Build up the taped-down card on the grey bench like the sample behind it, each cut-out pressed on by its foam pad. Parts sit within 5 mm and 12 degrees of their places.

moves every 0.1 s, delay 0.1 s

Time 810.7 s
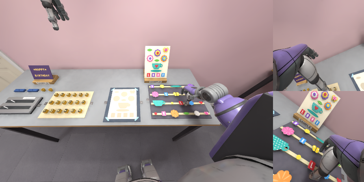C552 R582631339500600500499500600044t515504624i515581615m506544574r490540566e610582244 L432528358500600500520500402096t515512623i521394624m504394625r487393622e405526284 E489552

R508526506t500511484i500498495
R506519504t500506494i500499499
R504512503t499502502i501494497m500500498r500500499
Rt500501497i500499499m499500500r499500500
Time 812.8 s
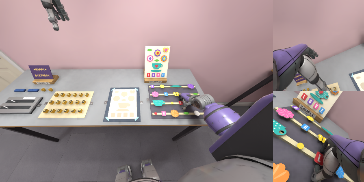C552 R586652342500600500499500600029t516517606i516577607m506544574r490540567e603589247 L432529358500600500520500402096t515512623i521394624m504394625r487393622e405526284 E489552

R499490497t501499501
R499489499
hold
R500499500
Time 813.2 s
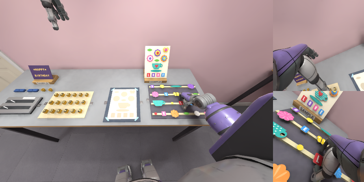C552 R585649341500600500499500600030t516516607i516578608m506544574r490540567e604588245 L432528358500600500520500402096t515512623i521394624m504394625r487393622e405526284 E489552

Rt500500499
hold
hold
Rt500507500i500494500
Rt501512500i501489500
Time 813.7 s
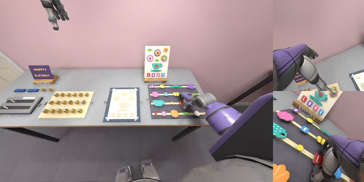C552 R586649341500600500499500600029t517516607i516578608m506544574r490540567e604588246 L432528358500600500520500402096t515512623i521394624m504394625r487393622e405526284 E489552

Ri502488500
Rt501506500
Rt500498499i500502499m500500499r500500498
Ri499502499m500500497r500500497
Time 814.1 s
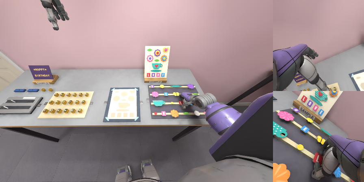C552 R586649341500600500499500600017t517523607i517567608m506544574r490540567e604588246 L432528358500600500520500402096t515512623i521394624m504394625r487393622e405526284 E489552

R500499501t500501499i500498499
R500494500t500504499m500500497r500500497
R497489499m500500497r500500497
R492485498t500504499i500498500m500500497r500500497
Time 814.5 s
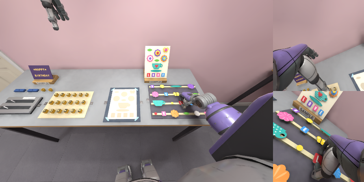C552 R586648341500600500499500600017t517523606i518566607m506544571r490540563e605588245 L432528358500600500520500402096t515512623i521394624m504394625r487393622e405526284 E489552

R484483497t500501501i500499501m500500504r500500504
R474483496t500503501i500497501
R462486494t500504501
R452488493
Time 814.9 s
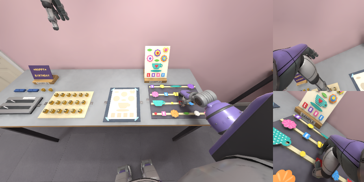C552 R579641340500600500499500600012t517527607i518564608m506543573r490540565e604588245 L432528358500600500520500402096t515512623i521394624m504394625r487393622e405526284 E489552

R447490492t501503500
R445493491t501501499i501497499m500500499r500500499
R444497490i500499500m500500501r501500500
R445499491i500498499m500500501r501500500
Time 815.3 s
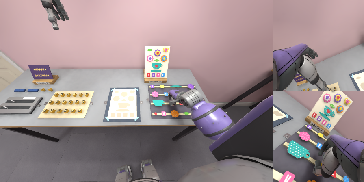C552 R558637337500600500499500600007t518531607i518562608m506543574r490540566e595596246 L432528358500600500520500402096t515512623i521394624m504394625r487393622e405526284 E489552

R444500491t500503499i500498499m500500498r500500498
R446500491t500502500i500501500m500501500r499500500
R445500491m500500501e464514509
R445500491
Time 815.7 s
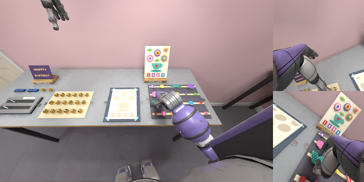C552 R535637333500600500499500600004t518532606i518560607m506543573r490540565e580604249 L432528358500600500520500402096t515512623i521394624m504394625r487393622e405526284 E489552

R447500491
R446500491e461507507
R445500491e470503517
R445500491e478498527
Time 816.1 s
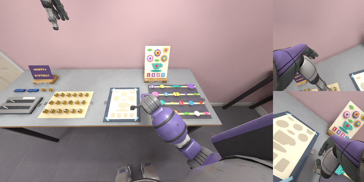C552 R512637329500600500499500600005t518533606i518562608m506543575r490540566e563608252 L432528358500600500520500402096t515512623i521394624m504394625r487393622e405526284 E489552

R445502491e478496531
R446502492e470497522
R445505490e460498511
R446507490e457497503
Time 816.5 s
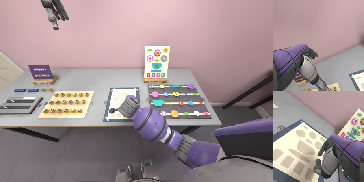C552 R491637326500600501499499600005t518533606i518562608m506543575r490540566e552607263 L432528358500600500520500402096t515512623i521394624m504394625r487393622e404526284 E489552

R450510491e463494506
R459513493e474492514
R469515495e484492517
R479517497e490493515
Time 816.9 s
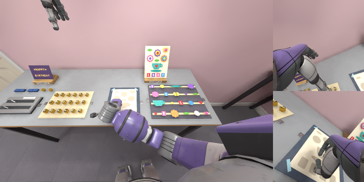C552 R468642322501600500499500600005t518533606i518562608m506543575r490540566e537605267 L432529358500600500520500402096t515512623i521394624m504394625r487393622e405526284 E489552

R489514498e496496510
R496507499
hold
hold
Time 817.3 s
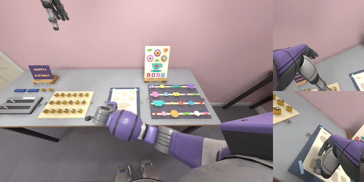C552 R462647321500600500499500600005t518533606i518562608m506543575r490540566e534603271 L432529358500600500520500402096t515512623i521394624m504394625r487393622e405526284 E489552

R500500500
R503496501t499493502i499506500e504499504
R508489501t499488501i499511500e510498511
R517484503t497485501i498514500e518498513
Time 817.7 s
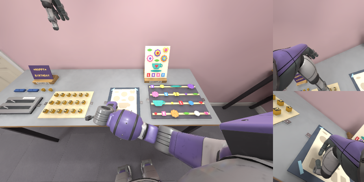C552 R462646321500600500499500600007t518532606i518563608m506543575r490540566e534603271 L432528358500600500520500402096t515512623i521394624m504394625r487393622e405526284 E489552

R526484505e525500509
R536486506e533502505
R547489507t500498500e542502502
R554492509i500501500e546502495
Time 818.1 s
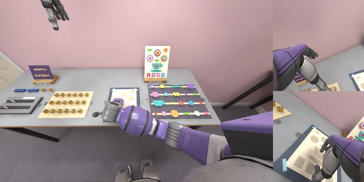C552 R475639323500600500499500600028t515517607i516577608m506543575r490540566e545603275 L432529358500600500520500402096t515512623i521394624m504394625r487393622e405526284 E489552

R555494510
R556497509
R554499509
R554500509
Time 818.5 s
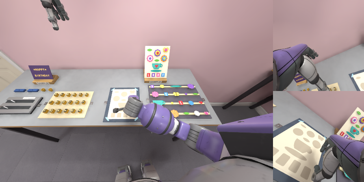C552 R498637327500600500499500600029t515517607i516577608m506543575r490540566e565603273 L432528358500600500520500402096t515512623i521394624m504394625r487393622e405526284 E489552

R554500509
R555500509e549480493
R555500509e548476493
R554500509e545474492
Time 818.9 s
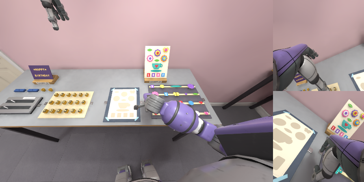C552 R521637331500600500499500600029t515517607i516577608m506543575r490540566e585596269 L432528358500600500520500402096t515512623i521394624m504394625r487393622e404526284 E489552

R556501509e544470490
R554500509
R554500510
R555501509
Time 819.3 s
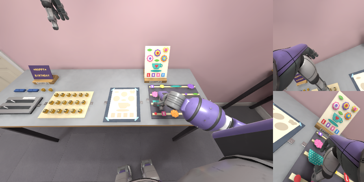C552 R541637334500600500499500600029t515517607i516577608m506543575r490540566e604584265 L432528358500600500520500402096t515512623i521394624m504394625r487393622e405526284 E489552

R556502509
R556503509
R555506509
R551508509
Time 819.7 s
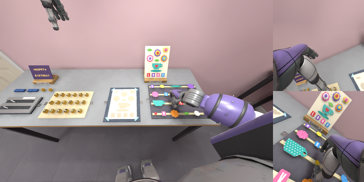C552 R567638338500600500499500600029t515517607i516577608m506543575r490540566e617569262 L432528358500600500520500402096t515512623i521394624m504394625r487393622e405526284 E489552

R541510507
R531511505
R521513503
R512511502
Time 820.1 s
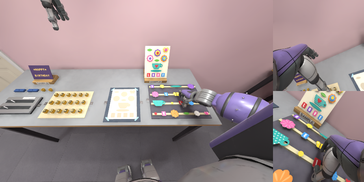C552 R584642341500600500499500600029t515517607i516577608m506543575r490540566e621560261 L432528358500600500520500402096t515512623i521394624m504394625r487393622e405526284 E489552

R505506500
R501501500
hold
hold
R500507501
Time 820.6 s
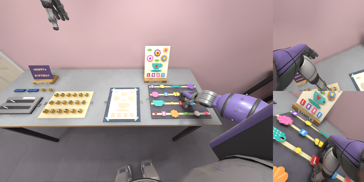C552 R586644341500600500499500600029t515517607i516577608m506543575r490540566e621560260 L432528358500600500520500402096t515512623i521394624m504394625r487393622e405526284 E489552

R500513501
R500513501
R500508500
R500504500
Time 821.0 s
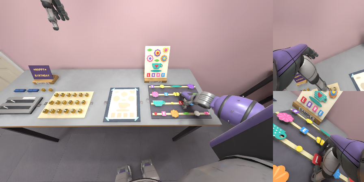C552 R586648342500600500499500600029t515517607i516577608m506543575r490540566e620564260 L432528358500600500520500402096t515512623i521394624m504394625r487393622e405526284 E489552

hold
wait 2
R500501499t501507499i500494500
R500501498t502513499i501489500
R500501498i502488500
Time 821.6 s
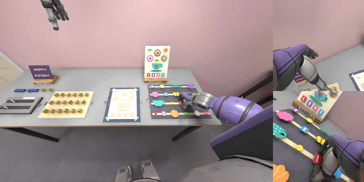C552 R586649342500600500499500600027t516518607i516576608m506543575r490540566e619565260 L432528358500600500520500402096t515512623i521394624m504394625r487393622e405526284 E489552

Ri501489500
Rt499497500i500499499
Rt499496499i500498498m500500497r500500498
Rr500500497
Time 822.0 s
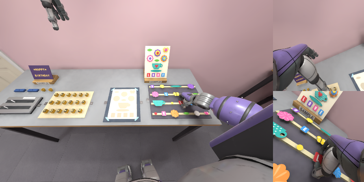C552 R586649341500600500499500600016t517525607i517568609m506543575r490540566e619564260 L432528358500600500520500402096t515512623i521394624m504394625r487393622e405526284 E489552

Rt501501499i501495499m500500497
Rm500500497r500500497
Rm500500497r500500497
Rt500501500m500500497
